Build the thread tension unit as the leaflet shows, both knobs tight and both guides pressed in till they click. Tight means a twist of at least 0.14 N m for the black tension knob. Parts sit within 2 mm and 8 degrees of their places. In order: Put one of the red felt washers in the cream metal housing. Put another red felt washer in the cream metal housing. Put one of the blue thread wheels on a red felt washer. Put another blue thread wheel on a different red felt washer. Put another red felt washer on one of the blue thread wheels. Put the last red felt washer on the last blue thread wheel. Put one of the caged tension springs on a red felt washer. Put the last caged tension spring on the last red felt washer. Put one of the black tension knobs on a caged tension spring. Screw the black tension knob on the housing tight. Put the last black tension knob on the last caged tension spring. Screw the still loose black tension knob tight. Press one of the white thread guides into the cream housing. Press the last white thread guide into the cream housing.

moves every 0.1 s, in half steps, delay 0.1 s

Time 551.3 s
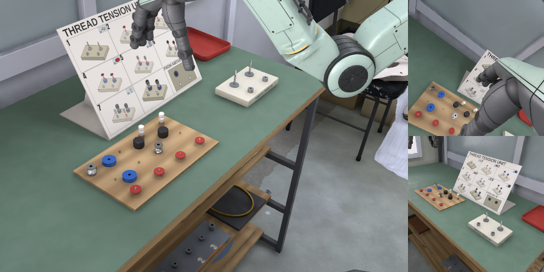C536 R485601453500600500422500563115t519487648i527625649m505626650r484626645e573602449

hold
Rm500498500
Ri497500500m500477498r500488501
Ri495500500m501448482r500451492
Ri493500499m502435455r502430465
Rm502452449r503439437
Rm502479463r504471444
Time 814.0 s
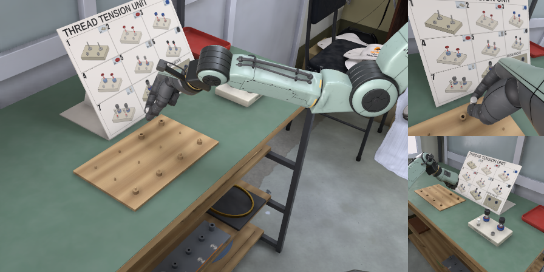C536 R476660493451587492484500599000t519543648i522569650m508554576r486551567e598622464

R576470564500516498500
R576476564500518498500
R578480565500520500500
R578482565500520500500
R579484567500520498500
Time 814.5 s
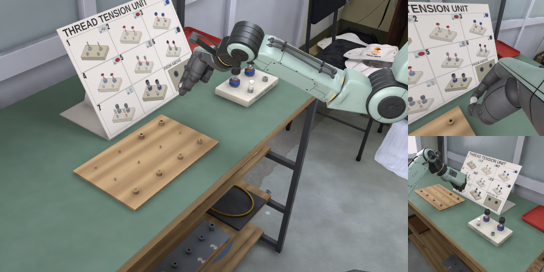C536 R497652511451587500499500600000t519543648i522569650m508554576r486551567e611628468

R579490567500522498500
R579494567500522500500
R579498567502522500500
R579502567502522498500
R580508565500522498500
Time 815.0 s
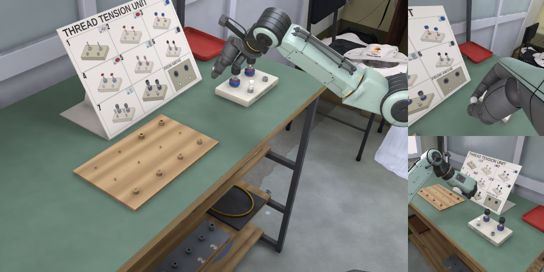C536 R519649530451587509519500598000t519543648i522569650m508554576r486551567e622632470

R580512565500522498500
R577516567500520500500
R577520567502518500500
R576522564502518498500
R574526562500516498500
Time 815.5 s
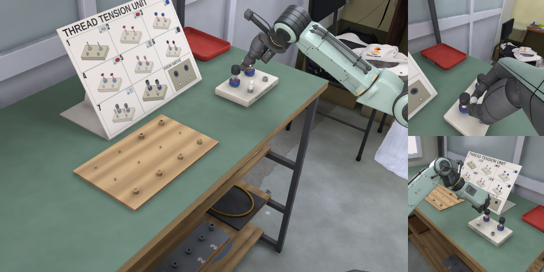C536 R541653549454587518537501593000t519543648i522569650m508554576r486551567e631634471

R567530557500512500500
R557534547502510500500
R539534531502508498500
R521530518
R509520508
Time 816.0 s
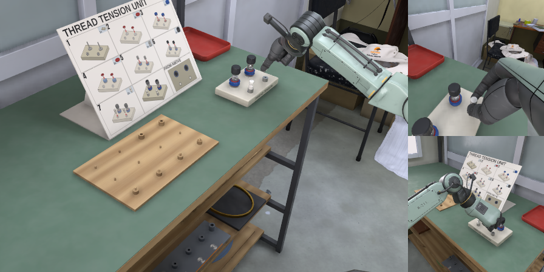C536 R557661563456587523547500589000t519543648i522569650m508554576r486551567e637634470

R502506502500502500500
R500500500
hold
hold
R500502500
R500506502t504517495i503485495r500501500
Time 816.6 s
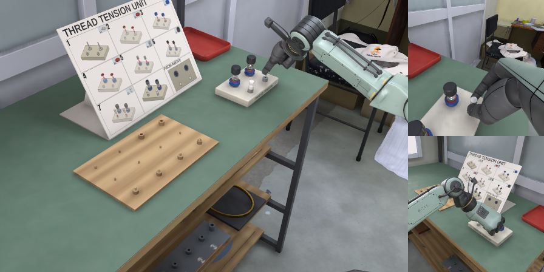C536 R559664564457587523548500588000t519543648i522569650m508554576r486551567e638634470

R500508502
R500508502
R500508500
R502510500
R502512498
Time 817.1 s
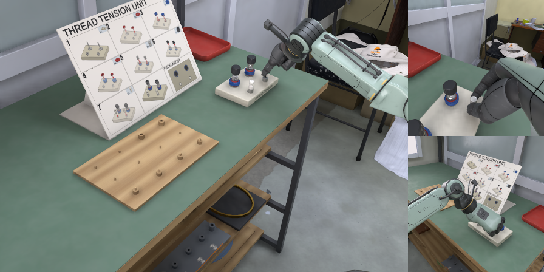C536 R558666565457587523548500588000t520544648i523570650m508554576r486552567e638634470

R500516498
R500520500
R500524500
R500526500
R498502502500500500500t499516494
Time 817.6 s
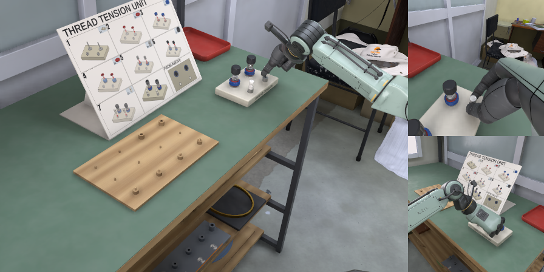C536 R558666565456586524548500588000t522543648i523570650m508554576r486552567e638634470

R500502500498500498500
R498506502
hold
Rt502515495i502484494
hold
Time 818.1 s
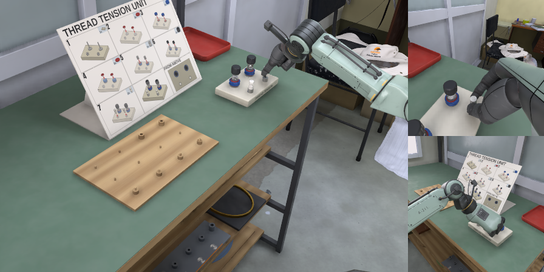C536 R558666565456587524547500588000t520544648i523570650m508554576r486552567e638635470

R500504500
R500502500
R500500498
R500496498
R500494500
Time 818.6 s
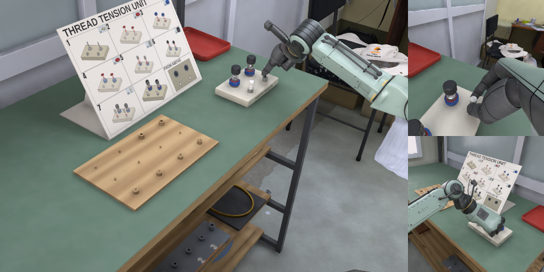C536 R558666564457587524547500588000t520544648i523570650m508554576r486552567e638635470

R500494502
hold
hold
hold
R500502498t503516495
R501504496
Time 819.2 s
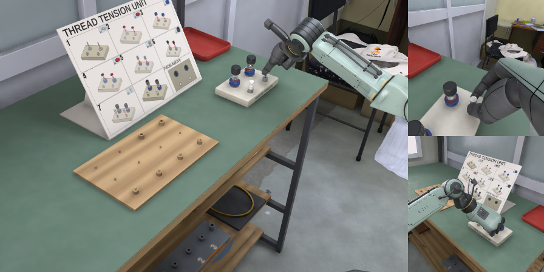C536 R558665565457587524547500588000t520544648i523570650m508554576r486552567e638634470

R503508496
R502510498
R500510500
R500512500
R500512500
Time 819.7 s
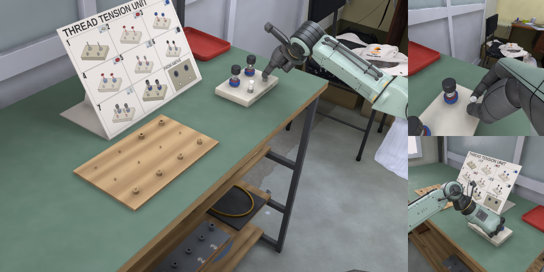C536 R559667564457587524548500588000t521543648i523570650m508554576r486552567e639635469

R500510500
R500512500
R500516500
R500518500
hold
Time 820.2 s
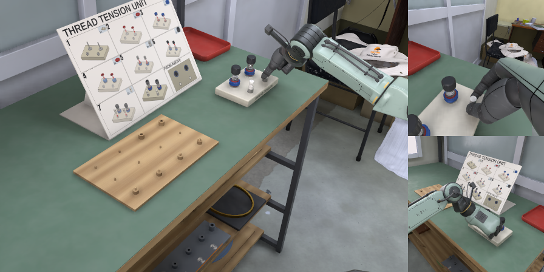C536 R559668564456586524547499588000t521543648i523570650m508554576r486552567e639635469

hold
R498502502500500500500
hold
Rt503516494i501485494
hold
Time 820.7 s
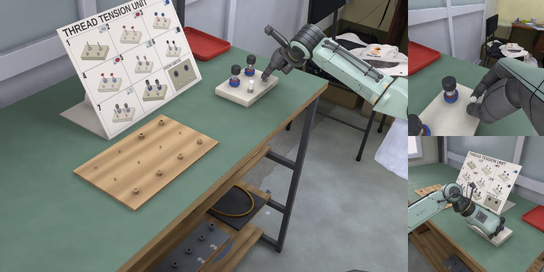C536 R559668564456586525547499588000t521543648i522569650m508554576r486552567e639635469

R500500500
R500500500
hold
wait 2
R500504500t502509497i501492497
R500512500498500500500t500501500i500499500
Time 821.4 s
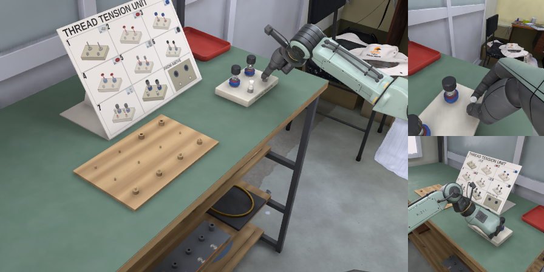C536 R559668564456586524547499588000t521543648i522569650m508554576r486552567e639635469

R502516500496500497500t500499500i500501500
hold
Rt499500500i500500499
Rt499500500
Rt500496500i500504500
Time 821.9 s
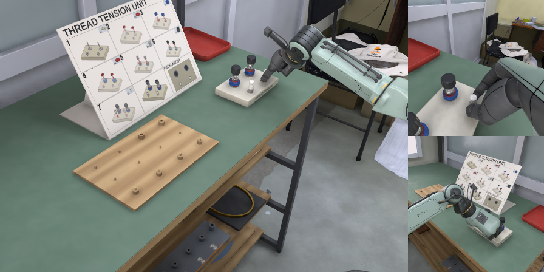C536 R559670564457587523547500588004t521540649i522572649m508554576r486552567e639635469

Rt499491499i498510500m500499506r500498505
Rt499486499i498515500m500499505r500497508
Rt499487500i498514500m500499509r500497509
Rt499489501i499510501r500499507
Rt500494501m499500507r500500505
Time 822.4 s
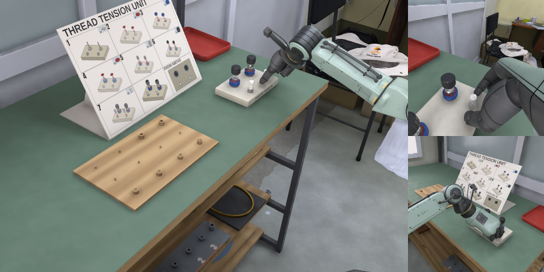C536 R559670564457587523547500588025t519526648i519587649m508552583r487549576e639635469

Ri500502500m499500505r500500503
Rm500500503
Rm500500502
hold
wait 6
R500490500
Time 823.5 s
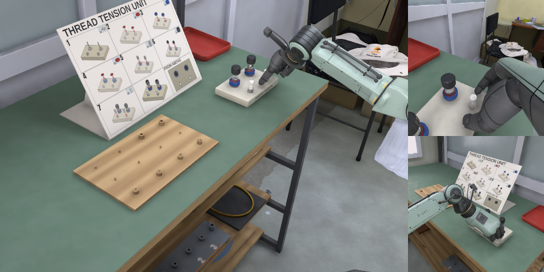C536 R559670564457587523547500588031t519521649i519591650m508552589r487549580e639635469

R500474500
R503458494
R509444485
R519434473
R530430459
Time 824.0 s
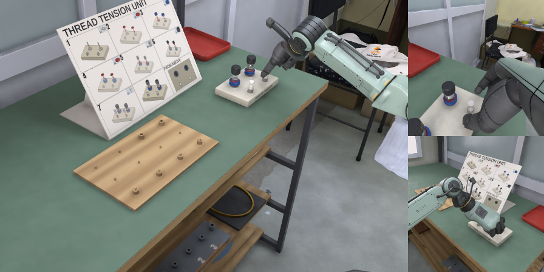C536 R560662562457587523547500588031t519521649i519591650m508552589r487549580e639635469

R536430449502500502500
R537436450
R532446457
R524456468
R516472479
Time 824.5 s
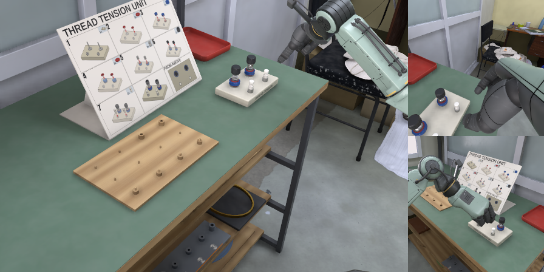C536 R569643550456586525548499588031t519521649i519591650m508552589r487549580e646635464

R506488489
hold
hold
hold
hold
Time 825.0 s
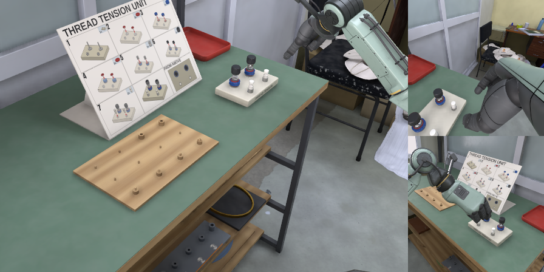C536 R571639547456586524548500588031t519521649i519591650m508552589r487549580e647635463

hold
hold
hold
hold
hold
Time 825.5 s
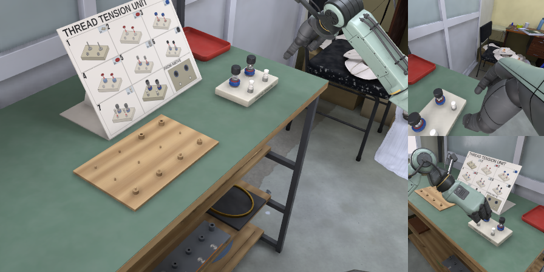C536 R571639547456587524548500588031t519521649i519591650m508552589r487549580e647635463

done
